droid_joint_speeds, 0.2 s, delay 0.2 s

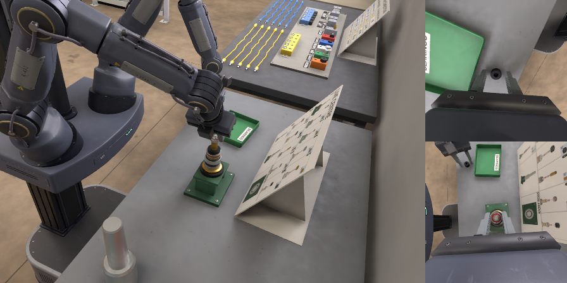R joints -23 36 -9 89 18 54 96, 497 3 195, 0 50 -87, 100 0 0, 25. L joints -18 36 -43 123 11 23 73, 359 294 20, 0 0 -100, -98 -18 0, 43. Torso joints 482. Base. Camera 715 -659 747, -25 73 -64, 92 38 8

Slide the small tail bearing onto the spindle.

[0.00, 0.00, 0.00, 0.00, 0.00, 0.00, 0.00, 1.00, -0.01, 0.00, 0.00, 0.01, 0.00, -0.01, 0.00, 0.61, 0.000, 0.000, 0.000, 0.00]
